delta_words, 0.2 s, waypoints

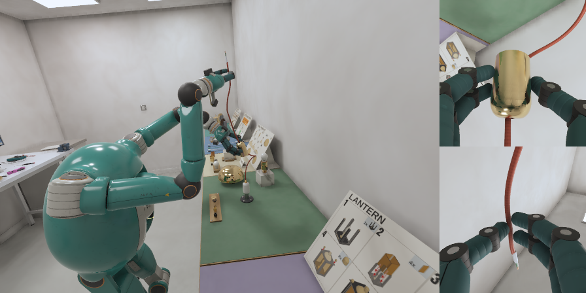R 31 -33 802, 52 -24 82, -84 -2 54, 2, tips 0 -12 147, 12 7 148, -12 8 148. L 73 300 885, 73 64 -25, 49 -24 84, 37, tips 0 27 145, 12 -27 147, -12 -27 147. Base. Camera 643, -3 30 95, 100 10 0

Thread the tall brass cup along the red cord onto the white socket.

R right 3 up 42 away 2 tipaway 2 tipleft 1 close 2t500509496i500494497m500494497 L left 2 up 10 away 19 tipaway 1 ccw 4 tipleft 1 close 15t500493498i500506499m500505499
